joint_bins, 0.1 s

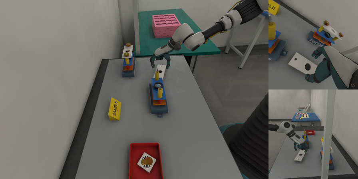R joints -2 44 73 15 -50 56, 378 -626 63, 0 0 -100, 60 -80 0, 65, tips 15 7 124, 23 87 125, 6 86 125, -10 40 66, -22 39 60. Torso joints 425. Base. Camera 899 -117 538, -40 -63 -67, -81 59 -7

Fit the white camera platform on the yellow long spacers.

129 126 124 126 131 128 172 128 128 128 128 128 128 128 128 128 128 128 128 128 128 128 128 128 128 128
